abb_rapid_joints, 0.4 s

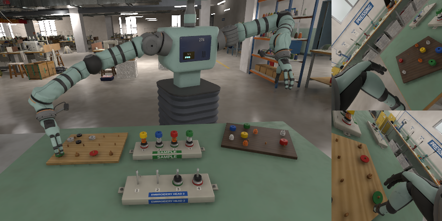R joints -3 76 -4 49 139 -63 -51, 320 -708 50, 0 0 -100, 98 18 0, 52, tips 12 7 105, 20 72 106, 6 72 105. L joints 90 92 -96 130 75 -49 65, 427 258 206, 0 0 -100, -94 34 0, 81, tips 13 10 103, 18 -89 104, 3 -90 105. Torso joints 320. Base. Camera 1086 -541 457, -87 31 -37, 35 94 -3
T_ROB_R: MoveAbsJ [-3.1,76.2,-4.2,48.8,139.4,-63.5,-51.2], vmax, fine, tool0;
T_ROB_R: g_MoveTo 52.0;
T_ROB_R: Set_thumb [12.3,7.1,104.7];
T_ROB_R: Set_index [19.9,71.8,105.7];
T_ROB_R: Set_middle [5.8,71.7,105.1];
T_ROB_L: MoveAbsJ [90.2,92.0,-96.3,130.1,75.5,-48.6,65.4], vmax, fine, tool0;
T_ROB_L: g_MoveTo 80.6;
T_ROB_L: Set_thumb [12.7,10.3,103.3];
T_ROB_L: Set_index [17.8,-89.0,104.3];
T_ROB_L: Set_middle [3.4,-89.5,105.3];
Set_torso [319.7];
Set_base [0.0,0.0,0.0];

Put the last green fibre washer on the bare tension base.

T_ROB_R: MoveAbsJ [-2.4,75.9,-4.4,47.7,139.1,-64.0,-51.8], vmax, fine, tool0;
T_ROB_R: g_MoveTo 52.5;
T_ROB_R: Set_thumb [12.4,6.9,104.6];
T_ROB_R: Set_index [19.9,72.0,105.7];
T_ROB_R: Set_middle [5.7,71.9,105.1];
T_ROB_L: MoveAbsJ [90.2,92.0,-96.3,130.2,75.5,-48.6,65.4], vmax, fine, tool0;
